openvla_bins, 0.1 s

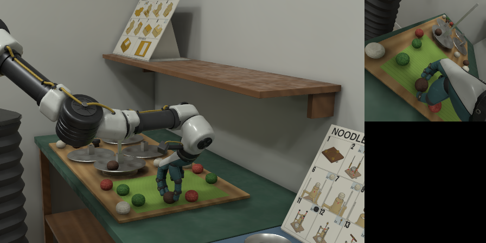R -35 206 1374, -1 98 21, -60 -18 78, 39, tips 15 19 125, 24 72 126, 7 73 126, -10 41 66, -22 40 59. Base. Camera 540, 1 -98 -22

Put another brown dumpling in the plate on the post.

128 128 128 128 128 128 78 128 129 128 128 126 128 128 127 128 128 128 128 128 128 128 128 128 128
